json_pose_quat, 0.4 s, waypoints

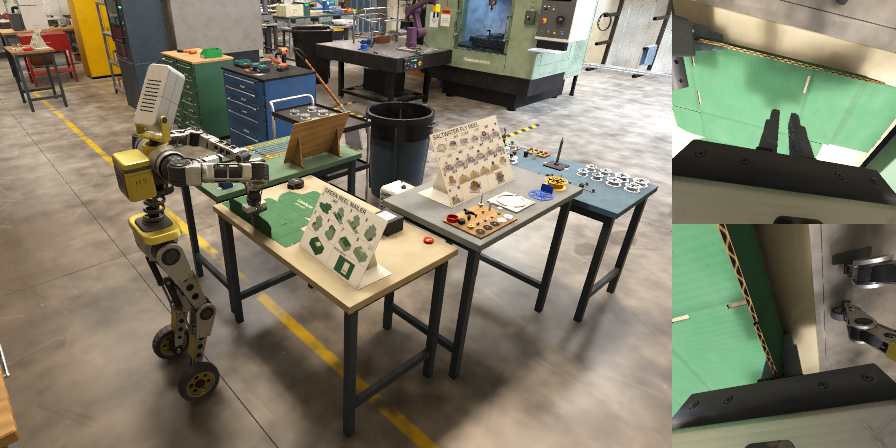R 408 -103 21, 0 7 -100, -100 -4 -1, 3. L 469 45 100, 5 -13 -99, -2 99 -13, 14. Base. Camera -506 -1920 1120, 54 69 -48, 79 -61 0
{"right": {"position": [0.408, -0.103, 0.021], "rotation": [0.027, -0.722, 0.691, 0.023], "gripper": 0.003}, "left": {"position": [0.469, 0.045, 0.100], "rotation": [0.024, -0.014, 0.998, -0.064], "gripper": 0.014}, "base": [0.000, 0.000, 0.000]}

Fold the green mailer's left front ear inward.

{"right": {"position": [0.391, -0.103, 0.020], "rotation": [0.023, -0.719, 0.694, 0.022], "gripper": 0.000}, "left": {"position": [0.388, 0.090, 0.133], "rotation": [0.010, -0.016, 0.984, -0.177]}}
